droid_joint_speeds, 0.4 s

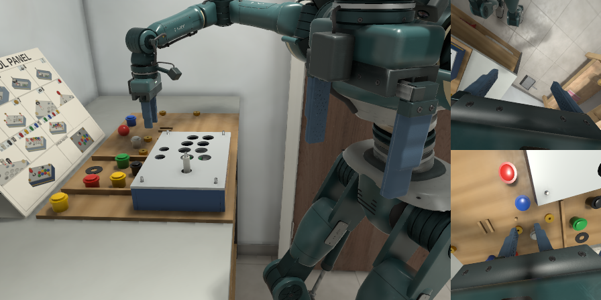R joints 105 65 -115 99 -85 78 -123, 455 -362 83, 0 1 -100, 42 91 0, 34. L joints 107 71 -80 124 -70 109 -123, 335 289 256, 0 0 -100, 0 100 0, 110. Torso joints 407. Base. Camera 546 537 401, -29 -86 -42, -95 32 -1

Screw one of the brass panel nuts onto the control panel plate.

[-0.12, 0.03, 0.00, -0.22, -0.03, -0.10, -0.72, 0.69, 0.00, 0.00, 0.00, 0.00, 0.00, 0.00, 0.00, 0.00, 0.000, 0.000, 0.000, 0.000]
